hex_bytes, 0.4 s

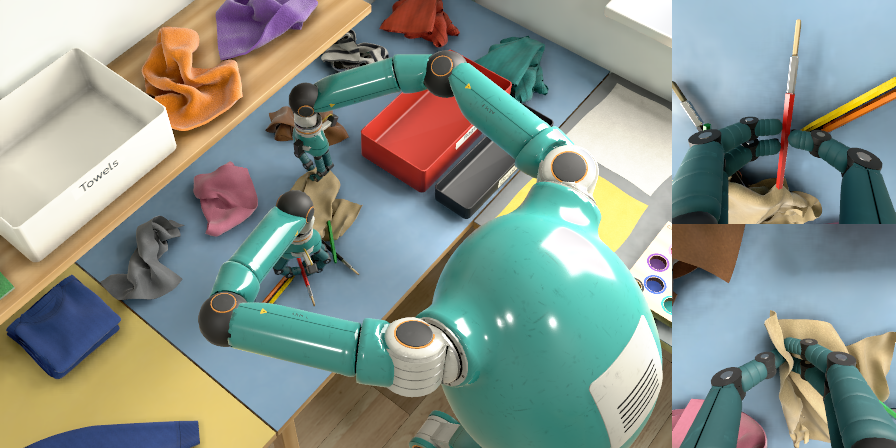R -111 1583 1250, 1 100 -3, 75 -3 -66, 0, tips 0 -5 143, 12 6 145, -12 6 145. L -132 1600 989, 0 100 1, -94 0 -34, 6, tips 0 13 129, 12 -10 130, -12 -10 131. Base. Camera 1614, -3 82 57, 100 4 0

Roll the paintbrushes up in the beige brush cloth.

800800800800800800FFF8008008008008008008008008009187F97FC800800800FFF800800800800800800800800800800800800
